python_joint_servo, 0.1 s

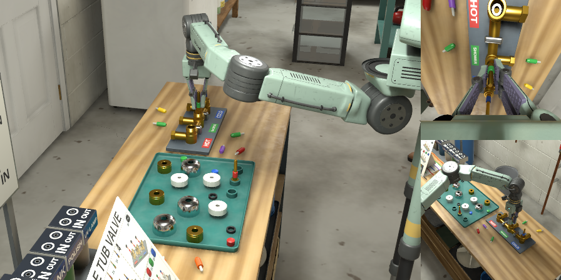R joints -30 104 89 85 -106 -90 22, 773 -152 101, -2 -6 -100, 98 20 -3, 12. Torso joints 561. Camera 205 1430 869, 28 -84 -47, -95 -32 1
arm.servo_j([-0.515, 1.807, 1.550, 1.487, -1.851, -1.569, 0.384])
arm.gripper.move(0.012)
torso.move(0.561)

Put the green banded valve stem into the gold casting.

arm.servo_j([-0.516, 1.797, 1.556, 1.493, -1.841, -1.561, 0.381])
arm.gripper.move(0.008)
